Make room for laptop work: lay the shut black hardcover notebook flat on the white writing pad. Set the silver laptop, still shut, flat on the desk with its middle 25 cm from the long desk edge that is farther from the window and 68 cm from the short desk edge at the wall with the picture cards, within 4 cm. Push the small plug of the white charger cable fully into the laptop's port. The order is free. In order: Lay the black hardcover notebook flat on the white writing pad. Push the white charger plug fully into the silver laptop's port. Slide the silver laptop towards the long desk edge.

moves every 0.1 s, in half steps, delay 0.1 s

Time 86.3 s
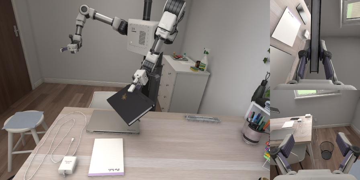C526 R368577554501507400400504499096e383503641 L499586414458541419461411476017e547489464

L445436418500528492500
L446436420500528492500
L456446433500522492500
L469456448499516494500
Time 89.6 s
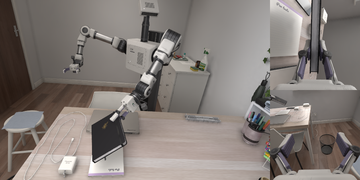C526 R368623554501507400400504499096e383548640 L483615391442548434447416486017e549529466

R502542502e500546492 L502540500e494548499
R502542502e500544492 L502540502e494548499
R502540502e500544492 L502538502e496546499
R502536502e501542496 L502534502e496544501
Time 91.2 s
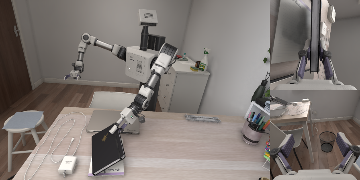C526 R368638554501507400400504499096e383564641 L482633390442548434447416486017e548547466

L498518500505498503500
L502508500511496507526
L508514502518494512500
L514524501525492516507
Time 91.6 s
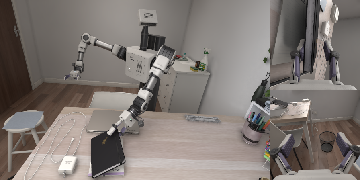C526 R368638554501507400400504499096e383564641 L482637390441550436450416480044e546549465

L516534500527490516500
L520536504524492512500
L524524513515496507500
L528508523505498503500
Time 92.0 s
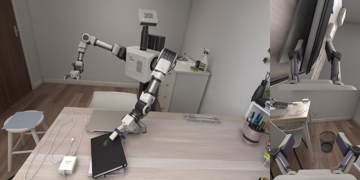C526 R368638554501507400400504499096e383564641 L485644390440554441460416464051e548553463

L528500529
L528498529
L525496526
L523492524
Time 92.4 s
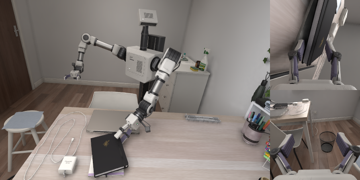C526 R368638554501507400400504499096e383564641 L490644395440554441461416463051e554552462

L518484518
L513480513
L508484508
hold
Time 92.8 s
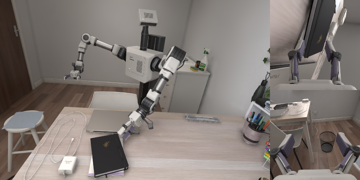C526 R368638554501507400400504499096e383564641 L493642398440554441461416463051e560549463

hold
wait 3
L502496502
hold
hold
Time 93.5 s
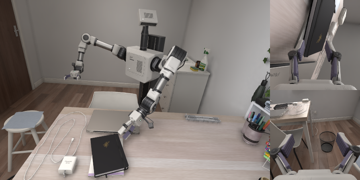C526 R368638554501507400400504499096e383564641 L493641398440554442461416463051e561549463

hold
R513492480502492502496 L492474500502500500500
R524484456503482503490 L482452500503496503497
R538474429505472505500 L475456501510486510500
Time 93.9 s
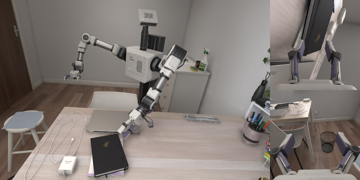C526 R370637552505508400400504496088e383563639 L492638398440555442461416462050e561548464

R546468414507464506494 L475476501515476516500
R552466403509460506500 L478492499520472519500
R553464401509460506493 L480498500520470521496
R552464403509460506500 L481500502520470523500
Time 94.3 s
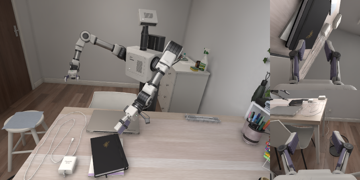C526 R378631534528514405404501472077e387556619 L487634398444555439477418448045e555543467

R552464405507460506494 L481500502520470523500
R551464407507462506500 L482500500520470523500
R552464405507462506493 L479500502518468522500
R550464405507462506500 L479502502516468522500
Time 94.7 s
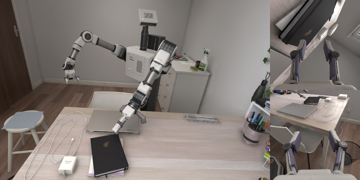C526 R388624514552521417415500447063e396552596 L483634398448555435502424435044e547543468

R548466406507462506497 L479502502516468522500
R540470423505468505500 L482500500516470522500
R531476443503476505500 L481498502515470524500
R519486469502486502500 L479498502515470524500
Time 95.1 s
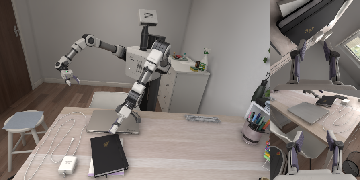C526 R397619497570527434431500427056e405556578 L479635397455555430528434430044e538542471

L479500502513470523497
L479500502513470525500
L479498502511468525500
L481500502510468527500
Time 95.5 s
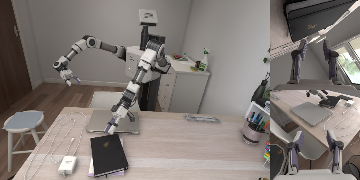C526 R399618494572528437434500425056e407558574 L474636397461555426556450434041e529543474

L481500502510470527500
L481500502510470527500
L481500502510470527500
L481500502508470528500
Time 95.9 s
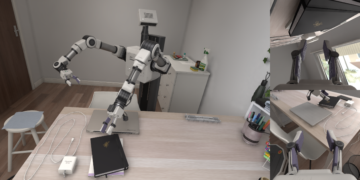C526 R399618494572528437434500425056e407558574 L471636397467554423574465443041e523545476

L482500500508470528500
L482500500508472528500
L481500502508472528500
L483500502508472528500
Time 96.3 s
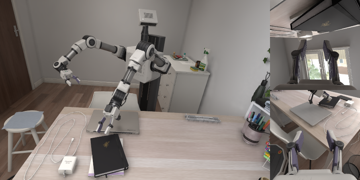C526 R399618494572528437434500425056e407558574 L467636397472553420590484459041e517547479

L483500502508472530500
L484500500508472530500
L481500502506472530500
L481500502506472530500
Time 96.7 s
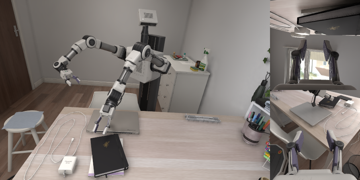C526 R399618494572528437434500425056e407558574 L463637397478552418597505477041e511549481

L483500502505472532500
L485500501505472532500
L485500501505472532500
L483500502505474532500
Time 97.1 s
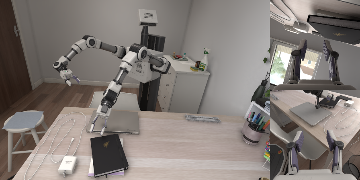C526 R399618494572528437434500425056e407558574 L459637397483551416596527497041e507552483

L483500502505474532497
L485500501505474532500
L485500501505474532500
L485500501505474532500
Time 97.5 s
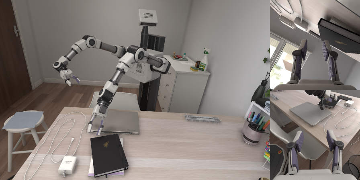C526 R399618494572528437434500425056e407558574 L456638397487551415587547515038e503555485

L485500501505474532500
L485500503505476532500
L483500502505476534500
L485500501505476534500
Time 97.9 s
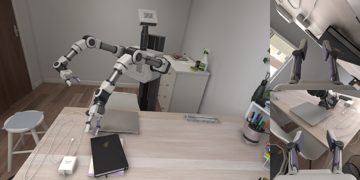C526 R399618494572528437434500425056e407558574 L452638397491552415570564531038e500558486

L485500501507474534500
L485500501507474534500
L485500503505476534500
L487500503505476532500
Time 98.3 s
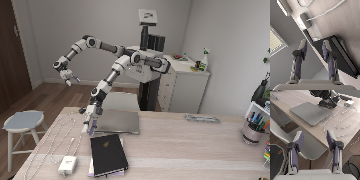C526 R399618494572528437434500425056e407558574 L449639396494554416547576545038e498561487

L487500503507476532500
L485500501507476532500
L485502501505476534500
L487500501505474534500
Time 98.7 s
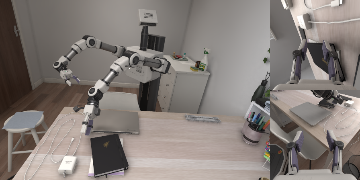C526 R399618494572528437434500425056e407558574 L445639396496556417520581554038e496564487

L487500501507476534500
L487500503507476534500
L485500503507476534500
L485500503507476532500
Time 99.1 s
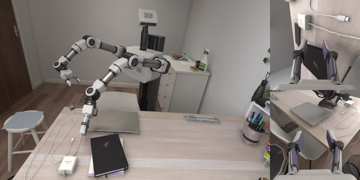C526 R399618494572528437434500425056e407558574 L442640396496559420487580559038e495568487

L487502501507476532497
L487502501507476532500
L487500501509476535500
L487498503509478535500
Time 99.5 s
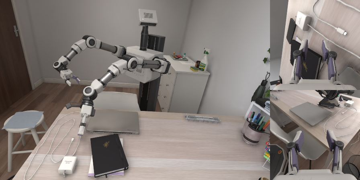C526 R399618494572528437434500425056e407558574 L439640396496562422463572559035e494571487

L487500503509478533500
L487500503509476533500
L487502503509476533500
L487500503509476533500
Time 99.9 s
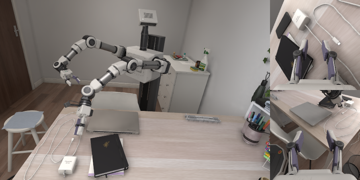C526 R399618494572528437434500425056e407558574 L436641396494566425439556555035e494574486

L487500503509478533500
L487500501509478533500
L487500501511476533500
L487502503511476533500
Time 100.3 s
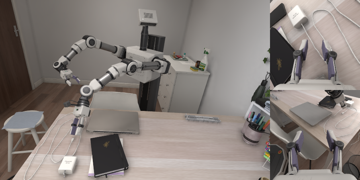C526 R399618494572528437434500425056e407558574 L432641396490569429420537547035e494577486

L487500503511478533500
L487500503511478533500
L489500504511478533500
L491500504508480528500
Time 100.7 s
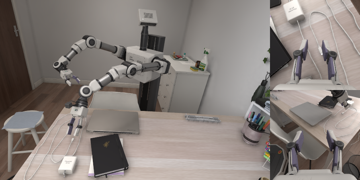C526 R399618494572528437434500425056e407558574 L429642396485572432407514534035e494582485

L495498503507486522500
hold
L503498503501498504500
hold
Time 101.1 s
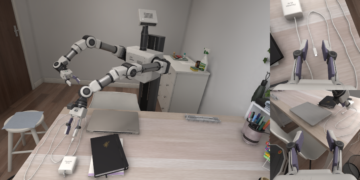C526 R399618494572528437434500425056e407558574 L427642396482573434404500527035e494584484

hold
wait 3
R503496503
hold
hold
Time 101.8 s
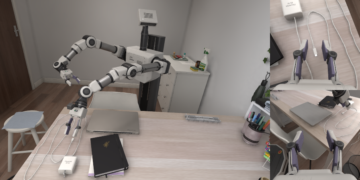C526 R399617494572528437434500425056e407558574 L427642396482573434404500527035e494584484

hold
L506524510500498500492
L506548512500496500500
L506554512
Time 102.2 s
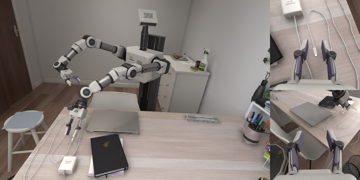C526 R399617494572528437434500425056e407557575 L427647397483573434403500525027e494587485

L505538507
hold
L507504506
hold
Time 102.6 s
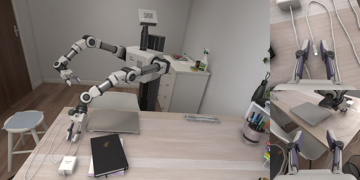C526 R399617494572528437434500425056e407557575 L427651397483573434403500525027e493591485

L505500505500500500474
hold
hold
L507500504
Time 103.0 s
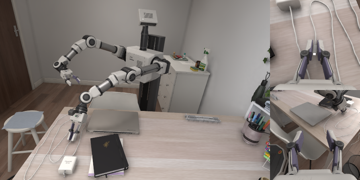C526 R399617494572528437434500425056e407558575 L427652397483573434403500525010e493591485

hold
hold
R530516476 L507490506500502500500
R558532449 L506478510498504500500
R578544433 L502466517495510503500
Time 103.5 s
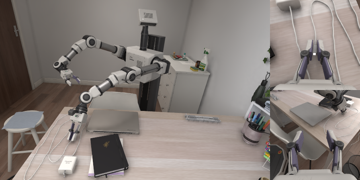C526 R400618493572528437434500425056e408558573 L427651397483573434403500525010e493590485

R578542433 L500462527495516503500
R578544435 L496470536493522505500
R577544437 L496484538491524504500
R578544435 L494494538491526504500
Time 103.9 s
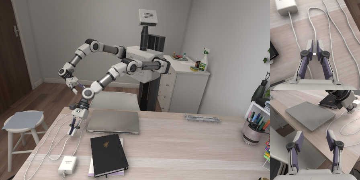C526 R415627480572528437434500425056e417564562 L426645401475570433406500535010e494574486

R571540438 L494496538493526505500
R546526459 L494494538493524505500
R520510486498502500500 L496496536493522505500
L499496533493520503500
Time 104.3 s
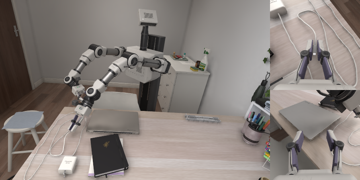C526 R428635468573528437435500424056e425572554 L424644408461565434414499550010e494565489

L500496529493518503500
L502498519
L502500511500506502500
hold
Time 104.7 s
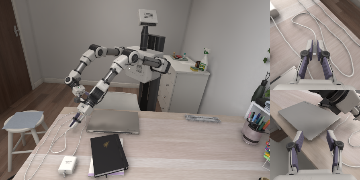C526 R429635468572527436434500425056e425572554 L423644413453562437420500560010e495562490

hold
hold
hold
hold
L505498505
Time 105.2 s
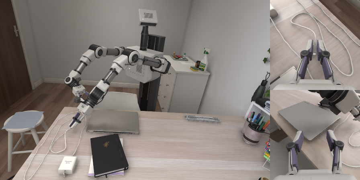C526 R428635468572527436434500425056e425572554 L423644413452562437420500561010e495562490

L507500508
hold
hold
hold
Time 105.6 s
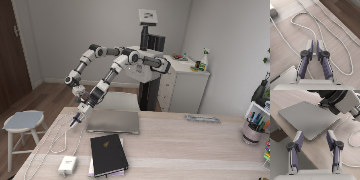C526 R428635468572527436434500425056e425572554 L423644413452562437420500561010e495561490

hold
L503502505503508497500
L503506507507524489500
L502508511511538488500
R502498502 L501502515510544490500
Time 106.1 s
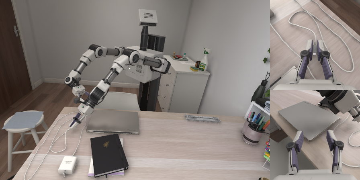C526 R428635468572527436434500425056e425572554 L423645414449565444427502568010e496561489

L501498515507540495500
L502494511504524501500
L503496507502510500500
hold
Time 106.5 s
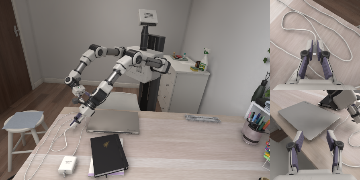C526 R428635468572527436434500425056e425572554 L423645415441569459443500582010e500562484

hold
hold
L505500507500506498500
L506502510501514494500
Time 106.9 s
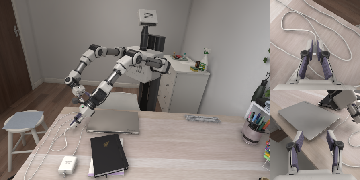C526 R428635468572527436434500425056e425572554 L422645415441570460444500583010e500562484

L509504514503524488500
L511506515505528485500
L511508515506532483500
L509506514506532483500
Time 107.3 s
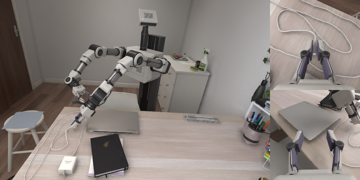C526 R428635468572527436434500425056e425572554 L424646417441576471458502591010e502562482

L509506514506532483500
L509504514506532483500
L509506514506532483500
L509506514506532483500
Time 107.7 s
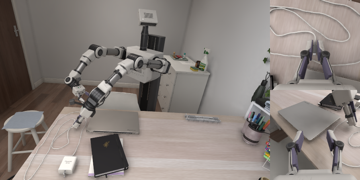C526 R428635468572527436434500425056e425572554 L425648420446583487480502598010e503567480

L508504512505526487500
L506502512502520490500
L504500509501512494500
hold
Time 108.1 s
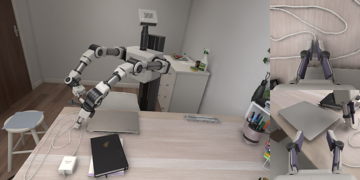C526 R428635468572528436434500425056e425572554 L426649421453588498496500600010e502574478

hold
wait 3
L499496504
hold
hold
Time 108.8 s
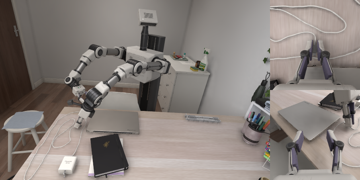C526 R428635468572527436434500425056e425572554 L426649421453588499497500600010e502575478

hold
R527512479 L511500505499500514500
R555524455 L523504505499498531500
R572534442 L534506505500496537500
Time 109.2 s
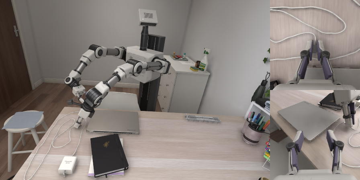C526 R430636466572527436434500425056e426573553 L426649421451587499498500600010e503574478

R568534443 L534506504498496534500
R555540455 L530504503499498522500
R540542468 L524500503500498510500
R522538484 L514498503
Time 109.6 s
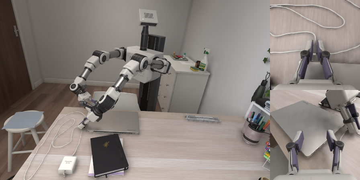C526 R442644455572528437434500425056e433584548 L432651422433574497495500600010e510565475

R509530496
R502516502 L501498504
hold
hold
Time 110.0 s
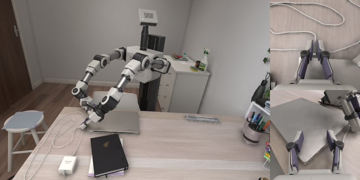C526 R445649453572527436434500425056e434591547 L434650422432573496494500600010e511564474

hold
hold
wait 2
L498500500
hold
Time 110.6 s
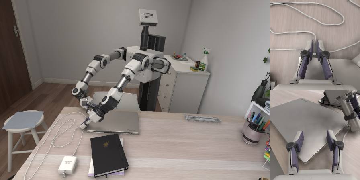C526 R445649453573526436434500425056e434591547 L434651422432573496494500600010e511564474

L498500500
hold
hold
hold
L503500503
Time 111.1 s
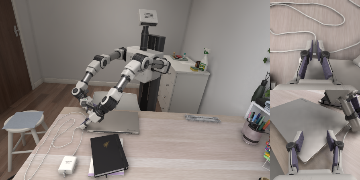C526 R445649453573526436434500425056e434591547 L434651422432573497494500600010e511565474

L506500501
L508500502
hold
L504500501
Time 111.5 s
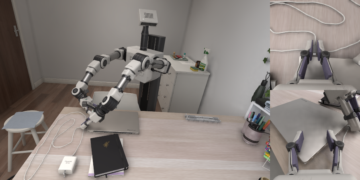C526 R445649453573526436434500425056e434591547 L435651422432573496495500600010e511564474

L506500501
L508500502
L508502502
L508502502
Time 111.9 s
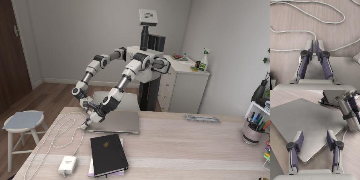C526 R445649453573526436434500425056e434591547 L436651422432573496495500600010e512564474

L510502502
L510502502
hold
hold
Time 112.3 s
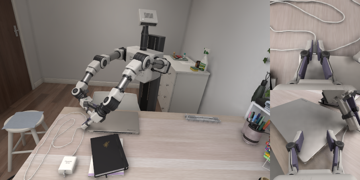C526 R445649453573526436434500425056e434591547 L436651422431573496494500600010e512563473

L510502502
L514502503
L516504503
L516504503
hold
